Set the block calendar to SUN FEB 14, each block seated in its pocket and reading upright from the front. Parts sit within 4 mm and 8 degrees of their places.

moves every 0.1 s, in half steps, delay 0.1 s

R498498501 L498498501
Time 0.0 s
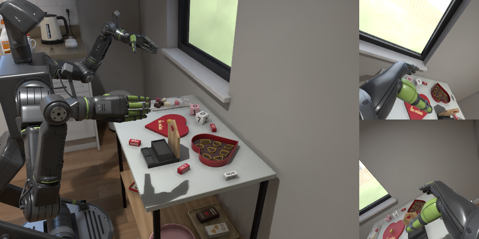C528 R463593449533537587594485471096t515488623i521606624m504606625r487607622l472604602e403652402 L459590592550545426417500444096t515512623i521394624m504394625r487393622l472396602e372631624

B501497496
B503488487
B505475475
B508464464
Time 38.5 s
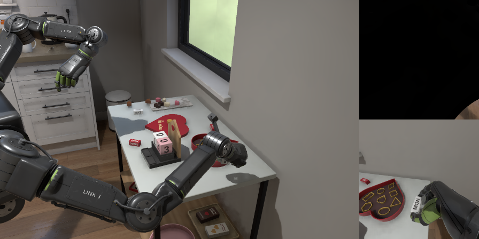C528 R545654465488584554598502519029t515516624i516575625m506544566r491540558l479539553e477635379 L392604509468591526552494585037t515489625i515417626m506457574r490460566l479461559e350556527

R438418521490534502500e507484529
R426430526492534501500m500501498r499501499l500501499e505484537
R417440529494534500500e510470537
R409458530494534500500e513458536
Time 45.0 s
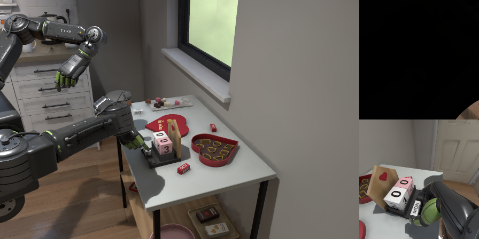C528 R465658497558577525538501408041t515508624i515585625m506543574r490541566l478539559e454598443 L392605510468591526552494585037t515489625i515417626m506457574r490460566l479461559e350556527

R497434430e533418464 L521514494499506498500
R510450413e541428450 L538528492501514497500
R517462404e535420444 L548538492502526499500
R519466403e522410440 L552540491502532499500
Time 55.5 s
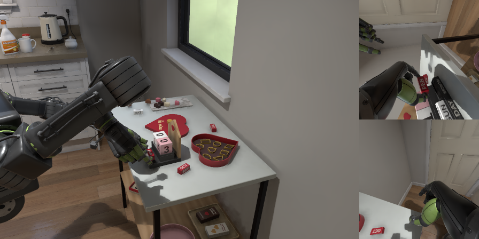C528 R475632436558578525538501408041t515508624i515585625m506543574r490541566l479539559e470556396 L471661478575559529462503592029t515483624i516424625m506455563r490457556l478458551e363639526

L505518507495500498500
L501518504
L500514500
L497512499
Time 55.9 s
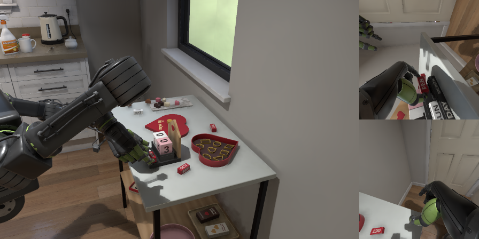C528 R475632436558578525538501408041t515508624i515585625m506543574r490541566l479539559e470556396 L472666480575560527461507592029t515483624i516424625m506455563r490457556l478458551e361641525

L497510499
L498506501
L500502500t502484497i501515497
L499500498t500495499i500505499
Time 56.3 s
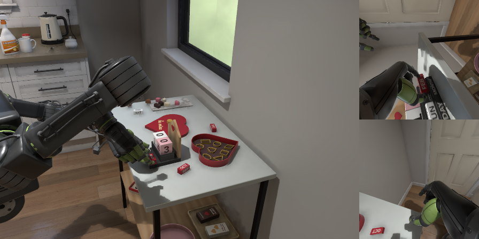C528 R475632436558578525538501408041t515508624i515585625m506543574r490541566l478539559e470556396 L472668480576559528461507592029t515483624i516424625m506455563r490457556l478458551e361642525

Lt500501500i500499500
Lt500503500i501497500
Lt500504500i500496500
Li500497500
Lm500500501
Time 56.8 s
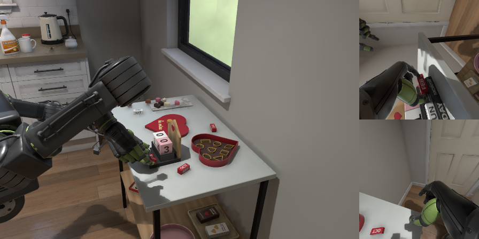C528 R475632436558578525538501408041t515508624i515585625m506543574r490541566l479539559e470556396 L472668480575560527461507592035t515487624i516420625m506455563r490457556l478458551e361642524

Lm500501505r500501502l500502504
L497498499502500499500m500501506r500502506l500501503
L502494499515500505500i499500500m500500506r500502504l501502506e518486502
L504488499528500513500m500500506r500501506l501501504
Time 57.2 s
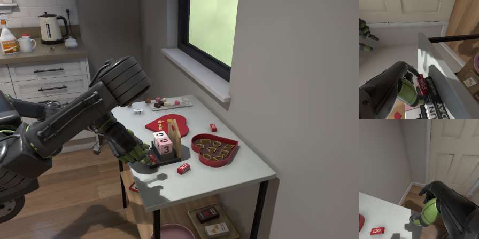C528 R475632436558578525538501408041t515508624i515585625m506543574r490541566l479539559e470556396 L472668480575559529461505592036t515488624i516419625m506456568r490459560l478460554e363641525

L504488499534500515500t500499500m500501505r500501505l501501504
L502492499533500513500m500501504
L498494507526500512500r500500502
L494494513518500508500r500500501l500500501e513478506
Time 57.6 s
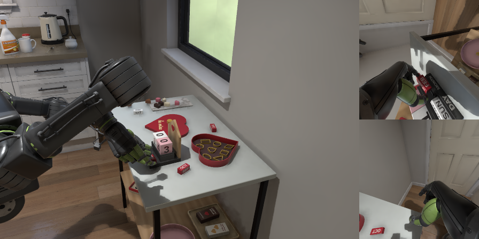C528 R475632436558578525538501408041t515508624i515585625m506543574r490541566l478539559e470556396 L473666480570558543462479590035t515488624i515419625m506457574r490460565l479461559e370636524

L490498514e501484508
L492500512
L495500508
hold
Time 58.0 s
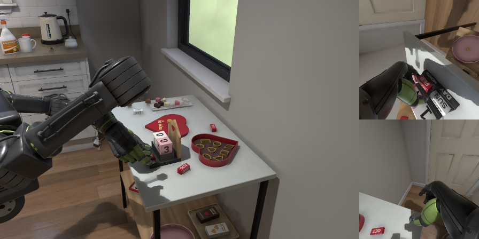C528 R475632436558578525538501408041t515508624i515585625m506543574r490541566l478539559e470556396 L472666483568557546463473589035t515488624i515419625m506457574r490460566l479461560e370634525

L499496496
L502494493
L502494493
hold
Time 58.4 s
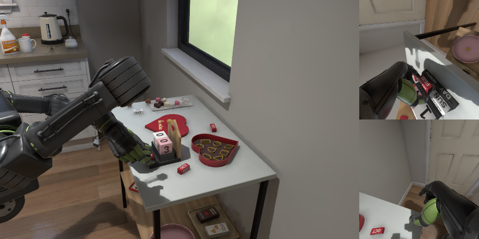C528 R475632436558578525538501408041t515508624i515585625m506543574r490541566l479539559e470556396 L472666483568557546463473589035t515488624i515419625m506457574r490460566l479461560e370634525

hold
hold
L497486499
L497474499
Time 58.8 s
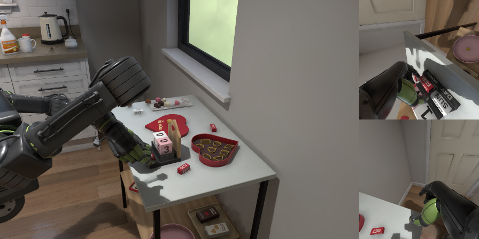C528 R475632436558578525538501408041t515508624i515585625m506543574r490541566l479539559e470556396 L472666483568557546463473589035t515488624i515419625m506457574r490460566l479461560e370634525

L495460498
L488448496t500506500i500494500
L478430491t500518500i500482500e504462516
L463420486t501520500i501479499
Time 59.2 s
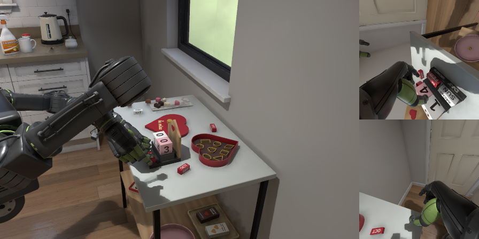C528 R475632436558578525538501408041t515508624i515585625m506543574r490541566l478539559e470556396 L470656482568557546463473589040t515491624i515415626m506457574r490460566l479461560e371631526

L442426483t500518499
L427438483i500492498
L420450485i500496499
L421460489e469478520
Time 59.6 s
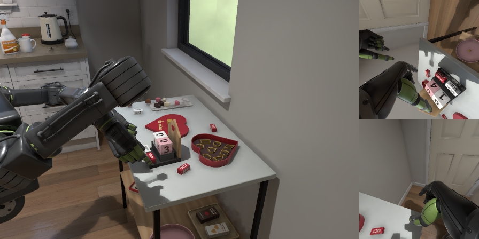C528 R475632436558578525538501408041t515508624i515585625m506543574r490541566l478539559e470556396 L455640478568557546463473589071t515512623i515395624m506457574r490460566l479461560e366623532

L434472491e474482516
L452482491e482492509
L474492495e489492506
Le498496501
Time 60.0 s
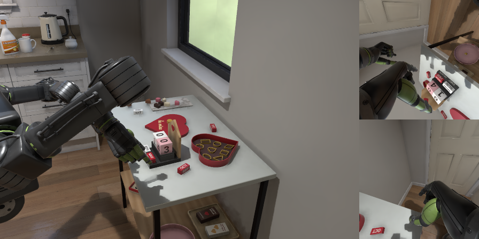C528 R474632436558578525538501408041t515508624i515585625m506543574r490541566l479539559e470556396 L444636477568557546463473589072t515512623i515394624m506457574r490460566l479461560e362621534

L499498498
hold
hold
hold
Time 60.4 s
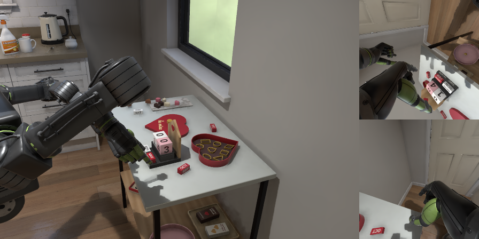C528 R475632436558578525538501408041t515508624i515585625m506543574r490541566l479539559e470557396 L444636477568557546463473589072t515512623i515394624m506457574r490460566l479461560e362620535

hold
hold
hold
hold
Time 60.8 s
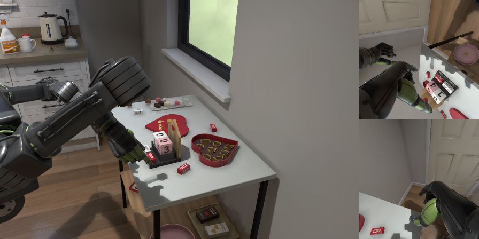C528 R475632436558578525538501408041t515508624i515585625m506543574r490541566l479539559e470556396 L444636477568557546463473589072t515512623i515394624m506457574r490460566l479461560e362620535

hold
hold
hold
hold
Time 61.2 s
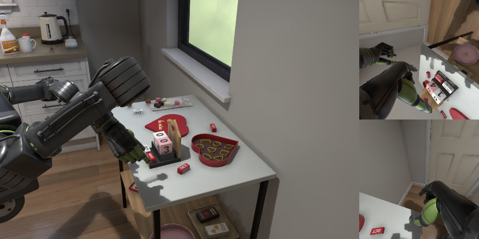C528 R475632436558578525538501408041t515508624i515585625m506543574r490541566l479539559e470556396 L444636477568557546463473589072t515512623i515394624m506457574r490460566l479461560e362620535

done
